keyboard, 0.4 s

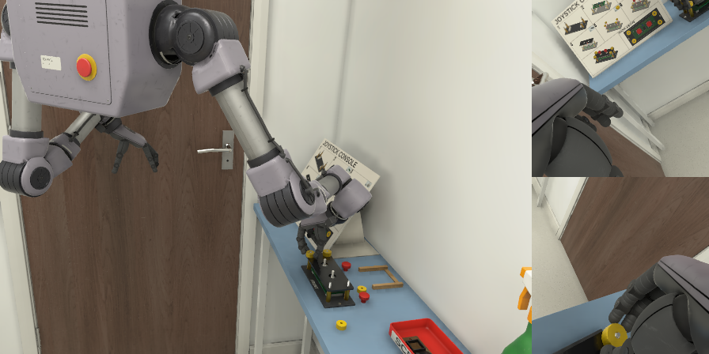R 163 621 1128, 0 100 0, -75 0 66, 22, tips 15 28 124, 22 65 126, 5 65 126, -11 40 66, -27 37 60. L -373 465 1306, 0 100 0, -94 0 -34, 96, tips 15 12 123, 26 -105 124, 5 -106 125, -16 -106 122, -40 -102 103. Base. Camera 1484, 2 34 94, 100 -6 0

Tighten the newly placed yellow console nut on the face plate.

R> e5 x18 thumb 0 12 -3 index 0 -6 -1 middle 0 -6 -2 ring 0 0 -2 little 0 0 -2
